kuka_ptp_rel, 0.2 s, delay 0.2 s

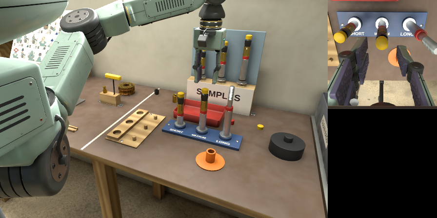R joints -29 113 80 80 69 103 124, 755 -140 982, 0 0 -100, 1 -100 0, 42. Torso joints 572. Base. Camera 66 -329 1236, 79 39 -47, 44 -90 -1

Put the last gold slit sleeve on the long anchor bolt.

PTP_REL {A1 0.41, A2 0.25, A3 0.22, A4 -0.36, A5 0.00, A6 0.53, A7 0.05}
